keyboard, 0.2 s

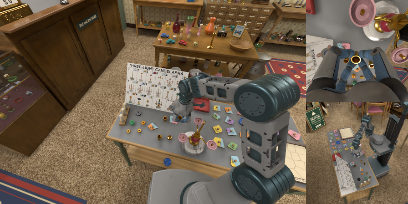R 157 657 426, 0 100 0, -76 0 -65, 19, tips 0 -22 156, 18 0 156, 0 16 157, -19 0 157. Base. Head 8 50. Camera 787, 0 77 64, 100 0 0

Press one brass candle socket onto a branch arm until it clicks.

> d39 r28 s7 e4 x15
